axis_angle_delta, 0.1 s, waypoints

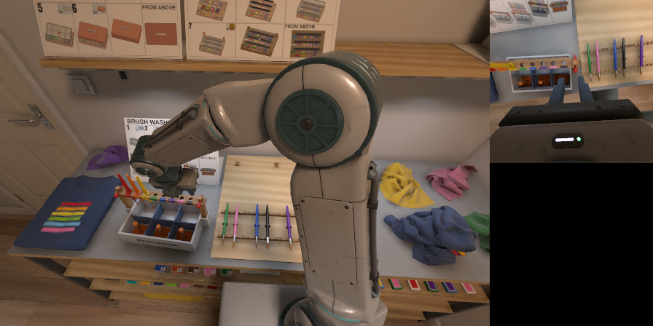R 379 347 286, 31 -5 -95, -6 -100 3, 26. Base. Camera 4 154 802, 69 3 -72, 5 -100 0

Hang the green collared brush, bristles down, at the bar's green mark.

position: 0.5 -1.9 -0.5; rotation: 0.03 1.00 0.04 6.6
base: 0.0 0.0 0.0
